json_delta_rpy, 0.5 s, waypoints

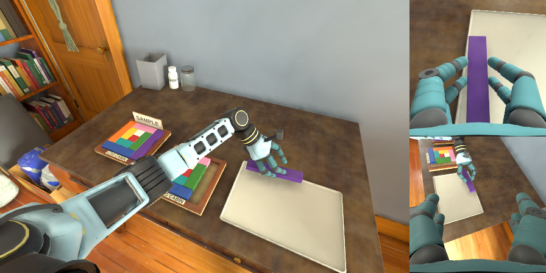R 535 -285 344, 32 73 -60, 94 -30 14, 112, tips 19 -66 131, 19 66 131, -19 66 131, -19 -66 131. L 604 0 71, 7 -72 -69, -99 -10 0, 28, tips 19 22 131, 19 -22 131, -19 -24 131, -19 25 132. Base. Camera 130 35 582, 66 33 -67, 44 -90 0

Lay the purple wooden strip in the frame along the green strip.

{"right": {"position": {"x": -0.3, "y": 0.4, "z": 0.3}, "rotation": {"roll": -0.1, "pitch": 0.0, "yaw": 0.0}}, "left": {"position": {"x": -27.6, "y": 50.0, "z": 29.3}, "rotation": {"roll": -0.3, "pitch": -0.3, "yaw": 24.2}, "grip": 0.26, "thumb": {"thumb_x": 0.0, "thumb_y": 0.3, "thumb_z": 0.1}, "index": {"index_x": 0.0, "index_y": -0.6, "index_z": 0.1}, "middle": {"middle_x": 0.0, "middle_y": 4.6, "middle_z": -0.6}, "ring": {"ring_x": 0.0, "ring_y": -5.0, "ring_z": -1.3}}}
